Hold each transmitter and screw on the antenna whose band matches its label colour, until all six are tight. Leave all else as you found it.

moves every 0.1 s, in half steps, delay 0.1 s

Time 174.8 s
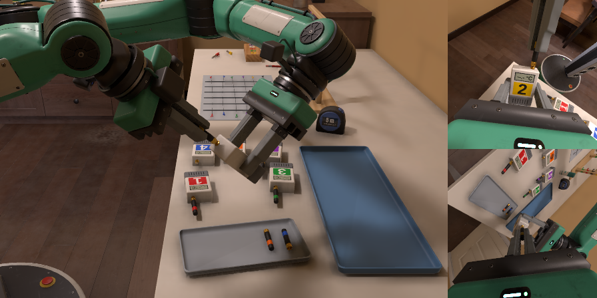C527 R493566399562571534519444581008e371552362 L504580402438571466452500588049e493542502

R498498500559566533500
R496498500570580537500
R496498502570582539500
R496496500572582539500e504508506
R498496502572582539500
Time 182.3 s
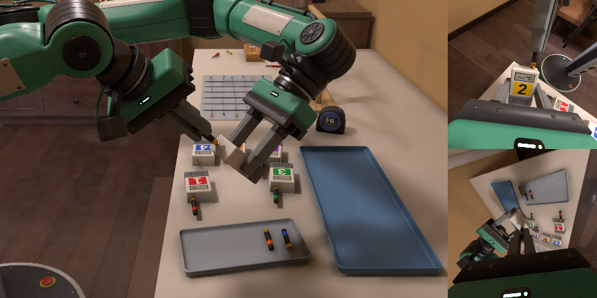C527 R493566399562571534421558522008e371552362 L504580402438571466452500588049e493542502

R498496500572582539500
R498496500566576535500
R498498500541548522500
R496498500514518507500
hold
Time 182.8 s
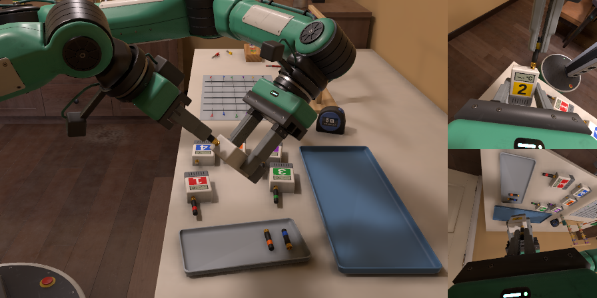C527 R493566399561571535451499587008e371551362 L504580402438571466452500588049e493542502

hold
R498498500498500498510
R498498502498500498508
hold
hold
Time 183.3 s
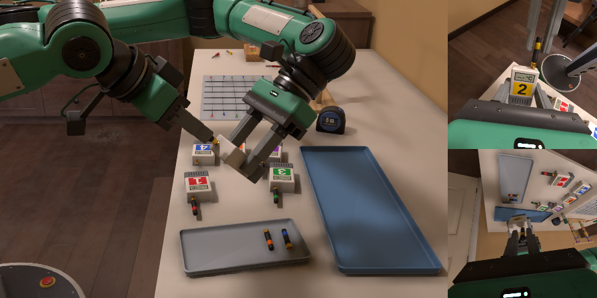C527 R493566399562571534453499588016e371551362 L504580402438571466452500588049e493542502

R496496500496496498500
R496496500471468485500 L494494500
R496498500445436469500 L492492500
R496498502434424463500 L492490498
R498498502432422461500 L492490498
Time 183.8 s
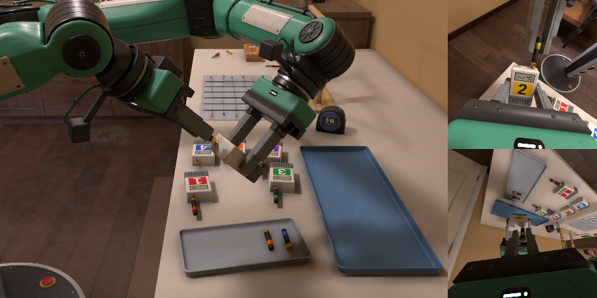C527 R493566399562571534434523571016e371551362 L504579402438571466452500588049e493542502

R498496502430422461500 L490490498
R496496500430422461500 L492490498
R496496500432422461500 L492490498
R496498500432422463500 L490490498
R496498502430422463500 L490490498
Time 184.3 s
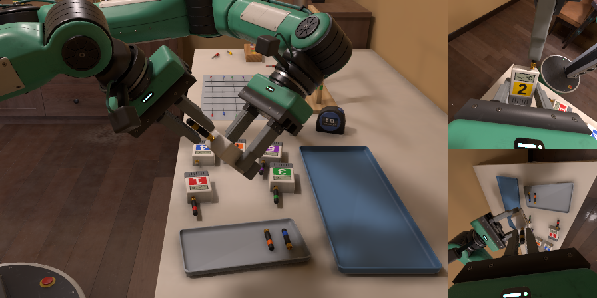C527 R493566399562571534431570481016e371551362 L502577401438571466452500588049e493542502

R496498502432422461500 L492490498
R496498502432422461500
R498498500432422461500
R498496500430422461500
R496496502430422463500e506508508
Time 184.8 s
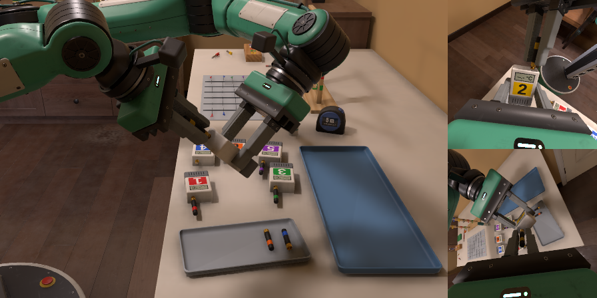C527 R494566399562571534500544410016e371552362 L501576400438571466452500588049e493541502

R496498502432422463500
R496500500432422461500
R496498500432422461500
R496498500432422463500
R498498502430422463500
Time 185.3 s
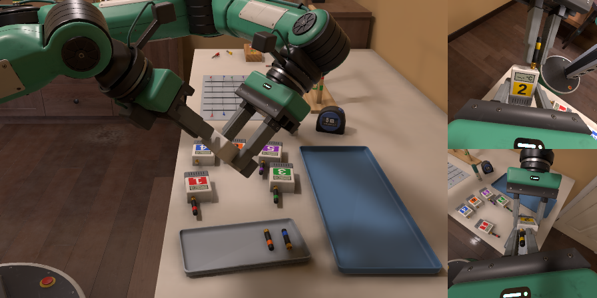C527 R493566399562570534568472433016e371553362 L501576400438571466452500588049e493541502

R496498502430422461500
R496496502432420461500
R496496500432422463500
R496498500432422463500
R496498500430422463500
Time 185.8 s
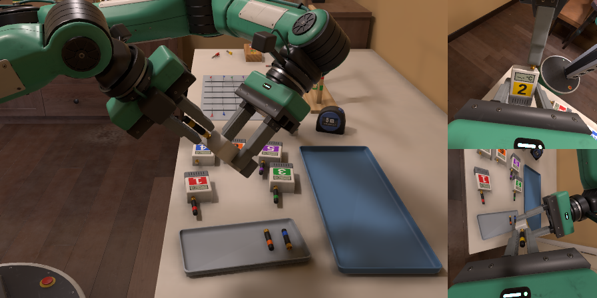C527 R493566399562571534566429525016e371552362 L501576400438571466452500588049e493541502

R498498502430422461500
R498498502436428463484
R496498500461456478500
R496498500486484493500
hold
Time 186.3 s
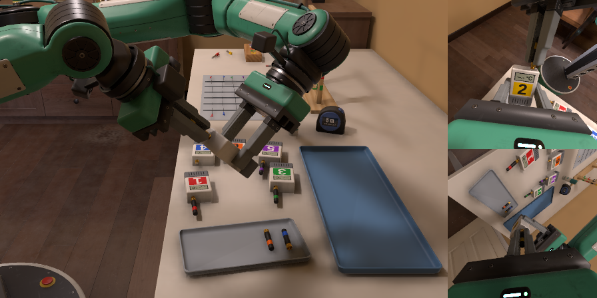C527 R494566399562570534508451587009e371552362 L501576400438571466452500588049e493541502

R496496500504506502500
R496496500529536517500
R496498500557564533500
R496498500568576537500
R496498500570580537500
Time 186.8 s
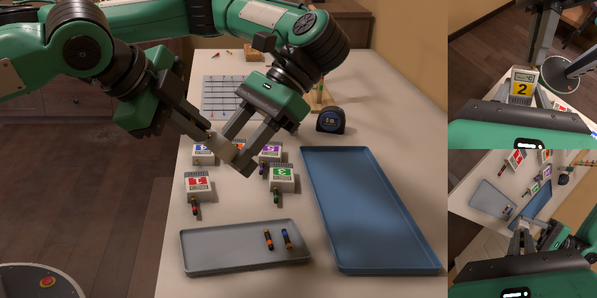C527 R494566399562571534534437570008e371552363 L501576400438570466452500588049e493541502

R496496500570580539500
R496496502570580539500
R496496502570580537500e504506504
R496496502570580537500
R496496500570580537500
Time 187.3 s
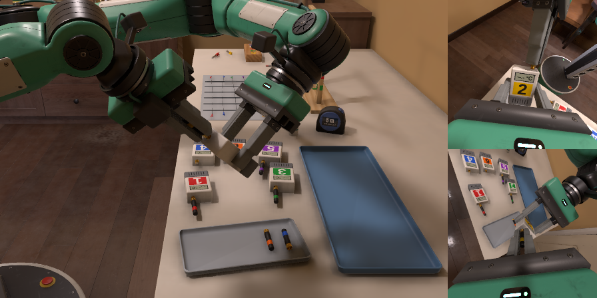C527 R494567399562571534579443477008e371552363 L501576400438571466452500588049e493541502

R496496500570580537500
R496496500570580537500
R498496500570580535500
R498496500568580535500
R496496500568582537500
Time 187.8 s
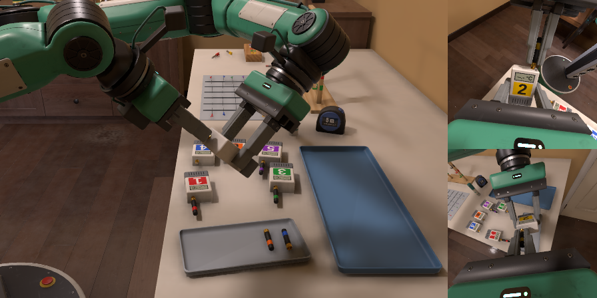C527 R493567399561571535540510409008e371552363 L501576400438571466452500588049e493541502

R496496500568582537500e504510504
R498496500568582537500
R498498500568582537500
R498498498568582537500
R496496498568582537500
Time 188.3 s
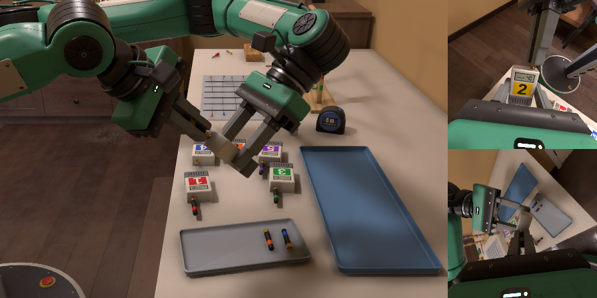C527 R494567399561571535458566438008e371553363 L501576400438571466453500588049e493541502

R496496498568582537500
R496496500568582537500
R498498500568580537500
R498498500568580537500
R496498500568578537500
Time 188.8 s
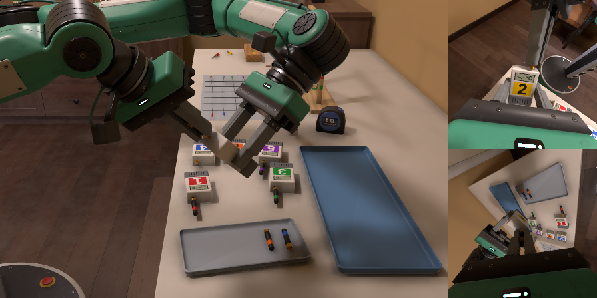C527 R494567399562571535422552533008e371553363 L501576400438571466452500588049e493541502

R496496500559568533500
R496496500547554524500
R498496500531536515500
R498496500518520509500
R496496500508510504500
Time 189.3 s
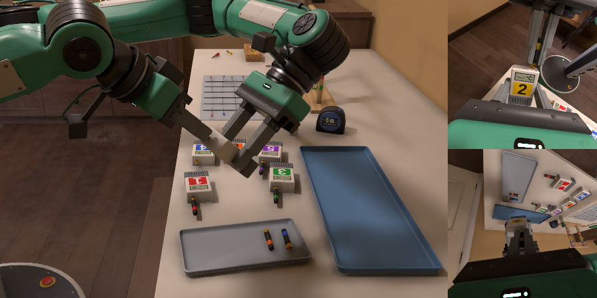C527 R494567399562571534449503586009e371552363 L501576400438571467452500588049e493541502

hold
R496496500500502498500
hold
hold
R498496500500502500517
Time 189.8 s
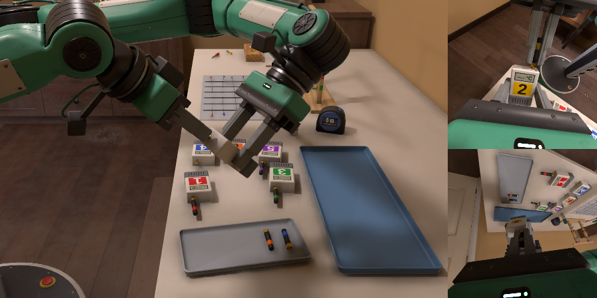C527 R493567399562571534452499588009e371552363 L501576400438571467453500588049e493541502

hold
R496498502
hold
R496498500498498498500 L498498502
R496498500486484491500 L508508506
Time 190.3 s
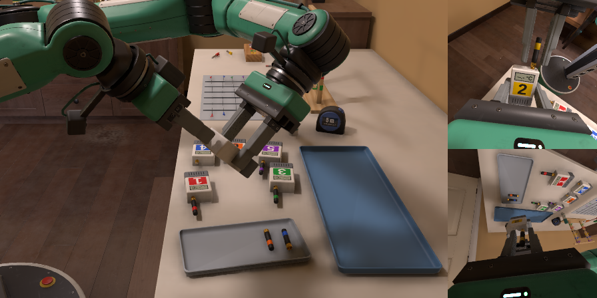C527 R494566399562571534453499588026e371552363 L501576400438571466452500588049e493541502

R496498502471466483500 L519524515
R498498502451446474500 L539548528500496498500
R498496500438430465500 L552566542504488492500e499514522
R496496502432422463500 L539562564517464477500
R494496502430422461500 L516548583530440463500
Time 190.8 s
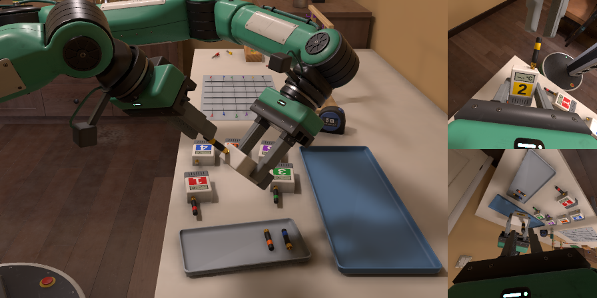C527 R494566399562571534427537557026e371552363 L510587406441572465448500586049e493544505

R494494504430422461500 L502538594538430462500
R494496500430420461500 L498536594544426466500
R498500498432420461500 L500538594549426474500
R498500496432422461500 L498542594551428480500
R498498500430422461500 L494558584547438488500
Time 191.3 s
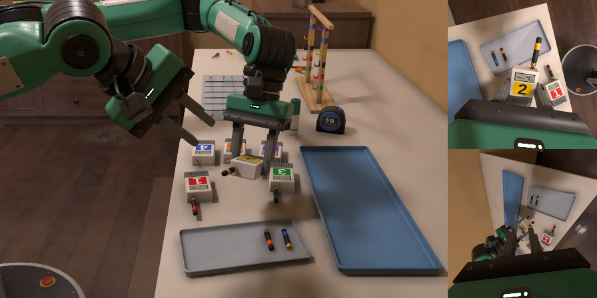C527 R493566399562571534441571461026e371552362 L512600431489596474407499536049e486546532

R496496502430422461500 L493574568538452494500
R496496502430420461500 L494570540522472499500e505500488
R496498500430420461500 L495556514
R496498500430422461500 L498534502
R496498500430422461500 L496518500
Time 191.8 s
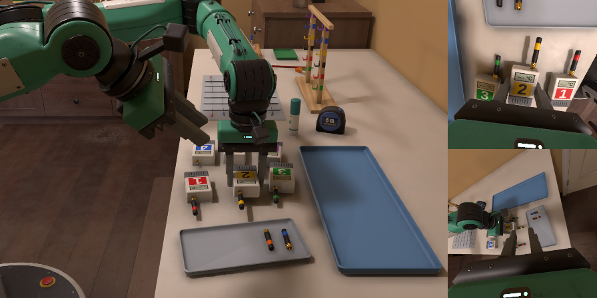C527 R493566399562571534518530406026e371552362 L511618445500600500400500499049e486548534

R496496500430420463500 L496506500
R496496500430420463500
R496496502432420461500
R496498502432422461500
R496498500430422461500
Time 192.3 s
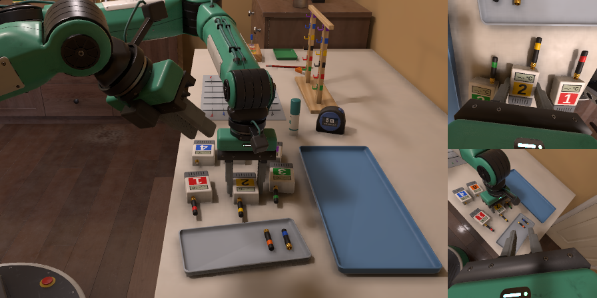C527 R493566399562571534576457451026e371552362 L511621445500600499400500500049e486549533

R496498500432424463500
R496496500445438471500
R496496500463458480500 L498498500502500498517
R498498502480478489500
L498498502500500500500
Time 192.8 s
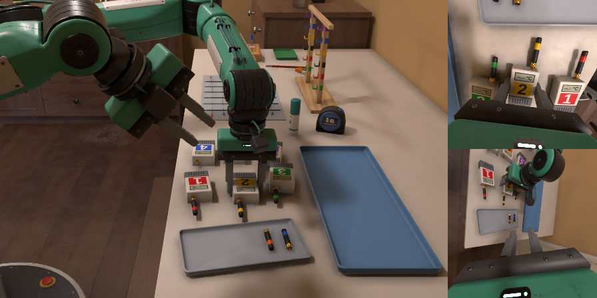C527 R493566398562571534564430530026e371552362 L511621445500600500400500500053e486548533

hold
R496496502
hold
hold
R496498500
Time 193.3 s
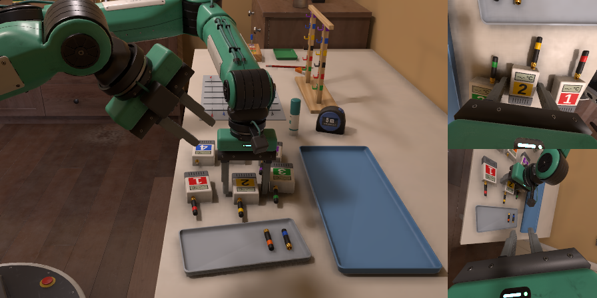C527 R493566399562571534562429534026e371552362 L511621445500600500400500500066e486549533

hold
L496494500
L496480500
L498462498
L500434492
L503414480
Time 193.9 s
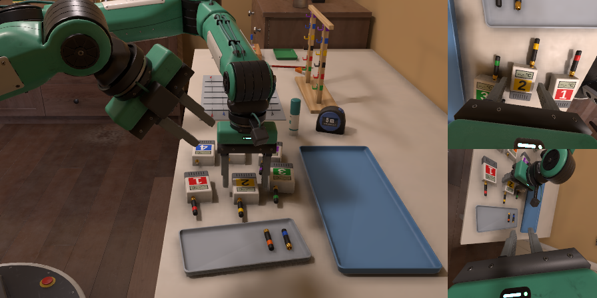C527 R493566399562571534562430534026e371552362 L511615445500600500400500500066e486548534

L509434442500498500500e517462443
L516468405500498500460
L523492387500498500460
L521508389500498500460
L516524407500498498477
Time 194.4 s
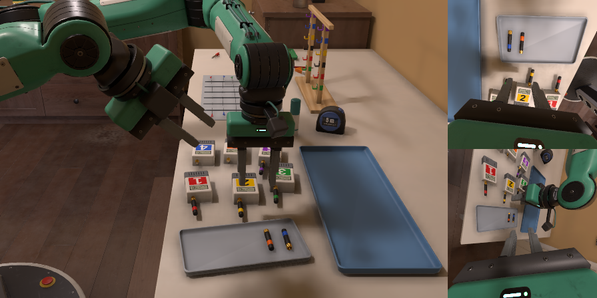C527 R493566398562571534562429534026e371552362 L516604423500600500400500498032e491540516

L513538429
L508540460e505508446
L501534486e501504478
L498520500e500504492
Le500504496
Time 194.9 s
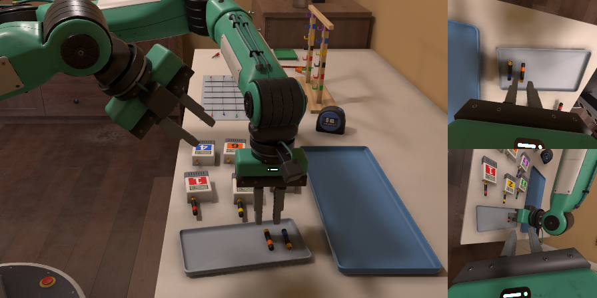C527 R493566399562571534562430534026e371552362 L519614410500600500400500498020e493539497

hold
hold
L498510498500498500500
L500524498
L500528498
L498526500
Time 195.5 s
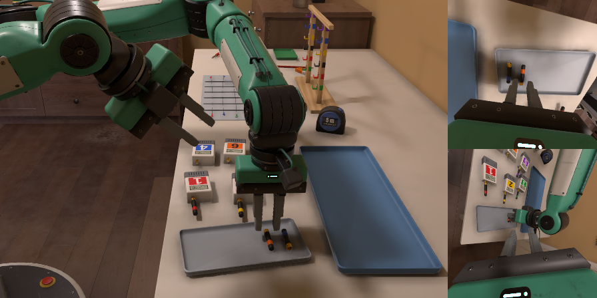C527 R493566399562571534562429534026e371552362 L519617409500600500400500497020e493541496

L496514502
hold
hold
hold
L498496500500500500480
